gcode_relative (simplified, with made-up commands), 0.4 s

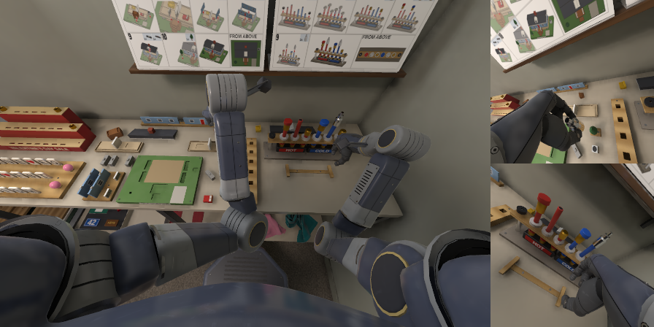R 464 -316 131, 0 1 -100, 100 0 0, 19, tips 16 23 124, 15 70 125, 6 43 74, -10 40 66, -22 39 60. L 493 71 229, 6 -9 -99, -86 -51 0, 11, tips 15 -28 124, 16 -62 125, 7 -45 62, -10 -42 56, -22 -42 51. Base. Camera 104 1 611, 56 2 -83, 3 -100 0

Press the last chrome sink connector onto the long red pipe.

T1 G91 G1 X0.0 Y0.0 Z0.0 A0.0 B0.0 C0.0 S18.7
T2 G91 G1 X27.6 Y-91.9 Z6.8 A0.1 B0.0 C-4.0 S0.0
T2 M100 (thumb) 1.1 -0.3 0.0
T2 M100 (ring) 0.4 -1.1 -0.8
